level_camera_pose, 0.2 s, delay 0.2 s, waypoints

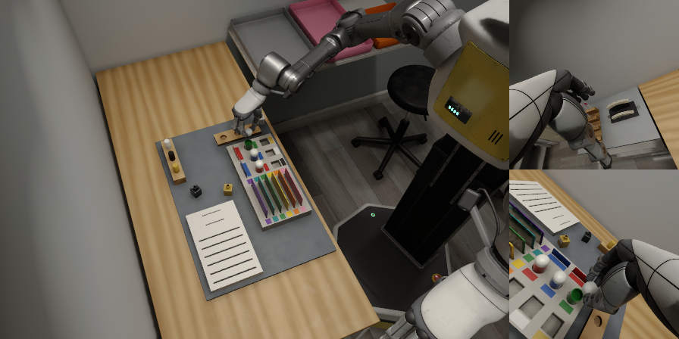R -17 1028 870, 1 100 -3, -83 -1 -55, 19, tips 15 32 134, 26 66 136, 7 67 135, -11 47 60. L 233 600 141, 0 100 0, 81 0 59, 104, tips 9 10 133, 25 -112 135, 7 -113 135, -11 -113 131. Base. Camera 1156, 0 82 57, 100 0 0
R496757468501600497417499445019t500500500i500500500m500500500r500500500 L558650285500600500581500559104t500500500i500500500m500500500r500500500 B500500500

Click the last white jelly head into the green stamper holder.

R496764467501600496417498444004t501512497i499493498m500496498r500499500 L559650285500600500581500559104
